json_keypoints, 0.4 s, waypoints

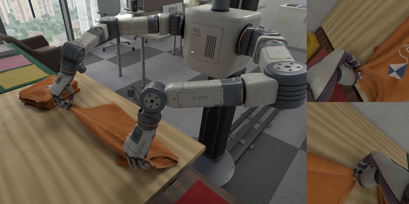R 677 -252 886, -18 1 -98, 98 -5 -18, 0, tips 16 43 123, 21 57 126, 4 56 125, -12 51 122, -28 53 109. L 615 167 875, -34 2 -94, -94 5 34, 2, tips 16 -43 122, 21 -60 125, 4 -60 124, -12 -57 122, -27 -58 109. Base. Camera 897 537 1387, -55 -63 -55, -75 66 0
{"right": {"points": [698.3, -253.4, 1004.4, 667.3, -251.6, 888.0, 686.9, -252.5, 884.5], "thumb": [16.5, 43.2, 122.6], "index": [21.4, 57.4, 125.6], "middle": [3.9, 56.3, 124.9], "ring": [-12.2, 51.3, 121.7], "little": [-27.9, 53.1, 109.3]}, "left": {"points": [655.7, 164.8, 987.6, 604.9, 167.2, 878.4, 625.2, 166.2, 871.0], "thumb": [16.1, -43.3, 121.7], "index": [20.6, -59.6, 124.7], "middle": [3.9, -60.2, 124.2], "ring": [-12.3, -56.6, 121.6], "little": [-27.2, -58.2, 109.5]}, "base": [0.0, 0.0, 0.000]}

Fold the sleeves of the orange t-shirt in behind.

{"right": {"points": [722.3, -255.2, 974.5, 692.2, -253.5, 858.0, 711.9, -254.4, 854.6], "thumb": [16.4, 53.5, 118.1], "index": [20.5, 46.8, 121.7], "middle": [3.8, 53.8, 123.4], "little": [-27.8, 53.1, 109.3]}, "left": {"points": [676.8, 166.0, 962.6, 626.8, 168.6, 853.1, 645.6, 167.7, 846.3], "thumb": [16.3, -51.7, 118.4], "index": [20.6, -53.8, 122.3], "middle": [4.0, -58.3, 123.4], "ring": [-12.3, -57.5, 121.6], "little": [-28.0, -59.1, 109.5]}, "base": [-0.5, 0.0, 0.000]}
